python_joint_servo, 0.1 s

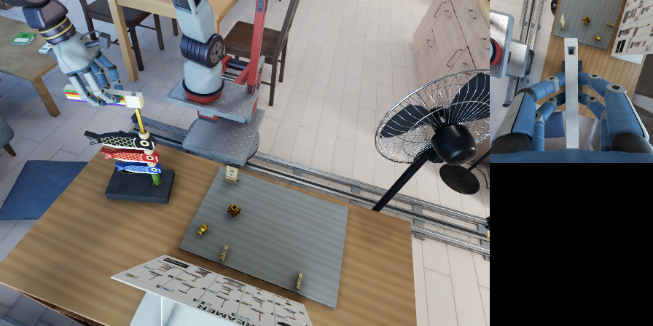R joints 12 16 86 18 89 -30, 800 -28 395, -11 34 -93, 96 27 -1, 12, tips 19 -13 146, 18 15 146, -18 14 145, -18 -14 145. Torso joints 331. Base. Camera 1245 403 854, -62 -12 -78, -29 95 9
arm.servo_j([0.214, 0.283, 1.496, 0.315, 1.553, -0.518])
arm.gripper.move(0.012)
arm.move_thumb(0.019, -0.013, 0.146)
arm.move_index(0.018, 0.015, 0.146)
arm.move_middle(-0.018, 0.014, 0.145)
arm.move_ring(-0.018, -0.014, 0.145)
torso.move(0.331)
base.move(0.000, 0.000, 0.000)

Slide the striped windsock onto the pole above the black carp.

arm.servo_j([0.221, 0.276, 1.537, 0.313, 1.523, -0.533])
arm.gripper.move(0.000)
arm.move_thumb(0.019, 0.006, 0.137)
arm.move_index(0.018, -0.011, 0.133)
arm.move_middle(-0.018, -0.010, 0.133)
arm.move_ring(-0.018, 0.010, 0.133)
